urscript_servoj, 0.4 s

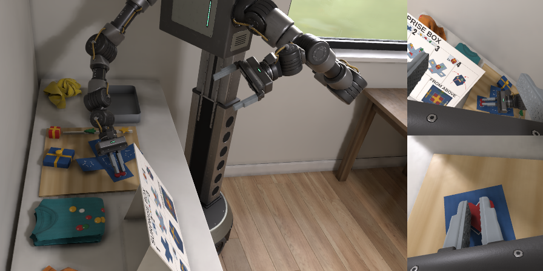R joints 45 9 -89 55 -20 4 -139, 523 58 30, 19 73 -66, 97 -24 0, 13. L joints -24 66 54 139 -60 -3 -62, 434 413 505, 81 -40 -42, -29 -91 31, 110. Torso joints 911. Base. Camera 1304 975 1040, -68 -48 -56, -65 75 14
servoj([0.7802, 0.1651, -1.5494, 0.9673, -0.3558, 0.0746, -2.4317]) # right
rq_move(224) # right
servoj([-0.4141, 1.1565, 0.9459, 2.4336, -1.0519, -0.0503, -1.0899]) # left
rq_move(0) # left
set_torso([0.911])
set_base([0.000, 0.000, 0.0000])

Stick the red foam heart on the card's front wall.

servoj([0.8189, 0.2309, -1.5513, 1.1029, -0.4192, 0.0175, -2.3983]) # right
rq_move(146) # right
servoj([-0.4142, 1.1579, 0.9509, 2.4374, -1.0545, -0.0493, -1.0842]) # left
